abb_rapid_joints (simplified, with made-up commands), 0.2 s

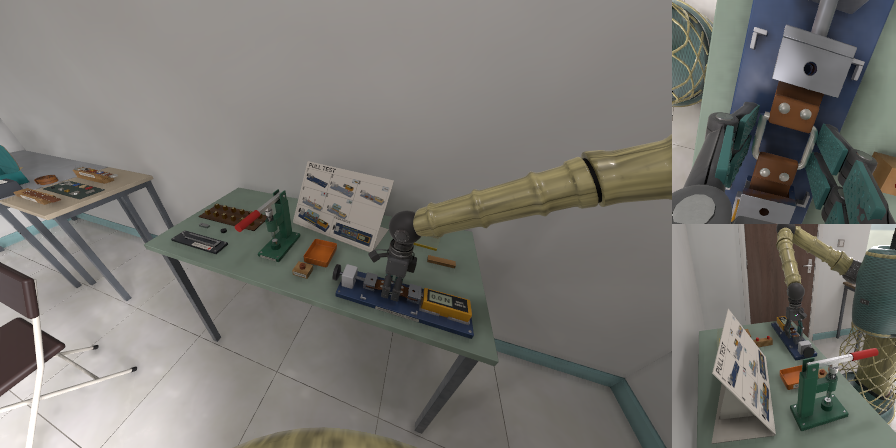R joints 125 30 45 119 -72 -55 -7, 628 -88 57, 0 1 -100, 98 -21 0, 58. Torso joints 601. Base. Camera 137 13 627, 81 13 -57, 16 -99 0
MoveAbsJ [125.0,29.9,45.0,118.8,-71.9,-54.7,-6.9], v10, fine, tool0;
g_MoveTo 58.4;
Set_torso [600.8];
Set_base [0.0,0.0,0.0];

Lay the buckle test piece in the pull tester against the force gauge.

g_MoveTo 63.2;
Set_base [0.2,0.0,0.0];
